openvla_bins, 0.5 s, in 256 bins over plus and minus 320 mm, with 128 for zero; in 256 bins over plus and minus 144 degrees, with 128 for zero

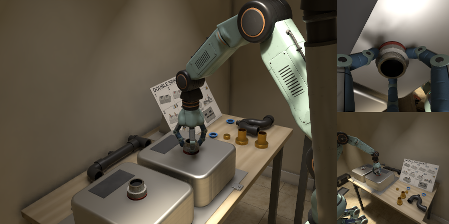R 84 122 1181, 4 92 39, 87 15 -46, 51, tips 0 -35 146, 29 16 145, -28 16 145. Base. Camera 725, -5 -92 -39

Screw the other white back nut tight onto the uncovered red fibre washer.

128 128 128 128 132 130 107 128 113 133 144 138 137 112 137 136 128 128 128
